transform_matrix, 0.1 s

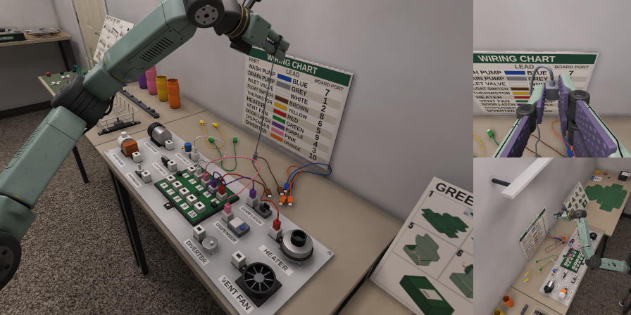R 918 -47 1291, 89 -1 -45, -2 -100 0, 15. Base. Camera 364 -500 1450, 57 60 -57, 74 -67 3
matrix: 0.453 -0.015 0.891 0.918 -0.007 -1.000 -0.014 -0.047 0.892 0.001 -0.453 1.291; gripper: 0.015
base: 0.000 0.000 0.000

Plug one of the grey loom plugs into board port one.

matrix: 0.452 -0.016 0.892 0.918 -0.006 -1.000 -0.014 -0.047 0.892 0.001 -0.452 1.291; gripper: 0.000
base: 0.000 0.002 0.000
